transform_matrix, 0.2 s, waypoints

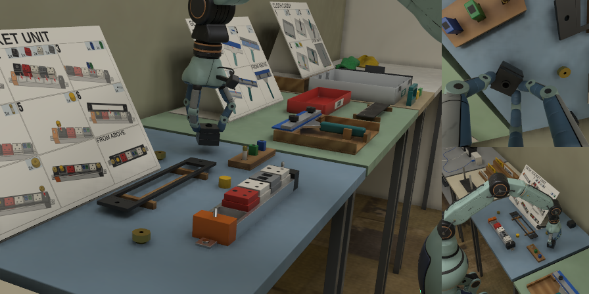R 557 -203 861, 6 -2 -100, 80 60 4, 32, tips 0 -45 147, 10 8 146, -11 8 147. Base. Camera -12 868 1145, 42 -87 -26, -89 -45 6
matrix: -0.600 0.797 0.064 0.557 0.798 0.602 -0.018 -0.203 -0.053 0.040 -0.998 0.861; gripper: 0.032; thumb: 0.000 -0.045 0.147; index: 0.010 0.008 0.146; middle: -0.011 0.008 0.147
base: 0.000 0.000 0.000

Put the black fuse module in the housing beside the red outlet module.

matrix: -0.529 0.825 0.200 0.531 0.836 0.547 -0.043 -0.162 -0.145 0.144 -0.979 0.884; gripper: 0.016; thumb: 0.000 -0.036 0.145; index: 0.009 0.003 0.145; middle: -0.009 0.002 0.145
